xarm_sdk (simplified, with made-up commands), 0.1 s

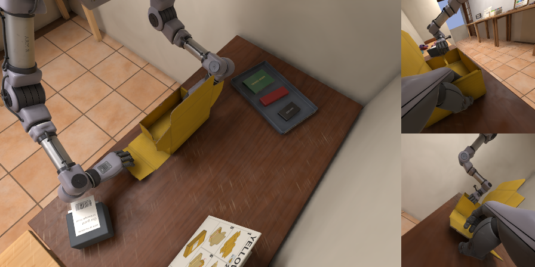R 273 -286 826, -1 48 -88, -3 88 48, 30, tips 15 24 125, 22 70 125, 5 69 125, -13 70 121, -33 70 109. L 243 122 822, -28 -4 -96, 1 100 -5, 4, tips 18 -51 122, 23 -71 125, 5 -70 124, -13 -68 122, -33 -69 109. Base. Camera 730 -385 1769, -31 38 -87, 72 69 5
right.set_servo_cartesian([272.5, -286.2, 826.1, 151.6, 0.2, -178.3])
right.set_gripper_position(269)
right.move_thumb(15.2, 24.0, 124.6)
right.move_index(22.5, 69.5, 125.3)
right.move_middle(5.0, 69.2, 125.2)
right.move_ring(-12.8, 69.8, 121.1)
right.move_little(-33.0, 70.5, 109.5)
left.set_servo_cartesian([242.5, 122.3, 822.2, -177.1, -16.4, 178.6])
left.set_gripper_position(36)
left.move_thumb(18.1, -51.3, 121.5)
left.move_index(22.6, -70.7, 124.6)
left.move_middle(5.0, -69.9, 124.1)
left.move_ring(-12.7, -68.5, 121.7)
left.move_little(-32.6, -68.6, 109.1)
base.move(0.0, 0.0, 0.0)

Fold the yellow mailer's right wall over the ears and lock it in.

right.set_servo_cartesian([266.9, -271.5, 826.2, 151.3, -0.2, -178.3])
right.set_gripper_position(289)
right.move_thumb(15.2, 22.0, 124.6)
right.move_index(22.5, 71.5, 125.3)
right.move_middle(5.0, 71.2, 125.2)
right.move_ring(-12.8, 71.8, 122.1)
right.move_little(-33.0, 72.5, 109.5)
left.set_servo_cartesian([239.8, 122.1, 815.6, -177.5, -17.6, 179.2])
left.set_gripper_position(0)
left.move_thumb(18.1, -65.9, 113.9)
left.move_index(21.6, -62.6, 123.6)
left.move_middle(5.0, -67.0, 123.4)
left.move_ring(-12.8, -66.4, 120.6)
left.move_little(-32.8, -68.7, 109.0)
base.move(0.2, -0.1, 0.0)
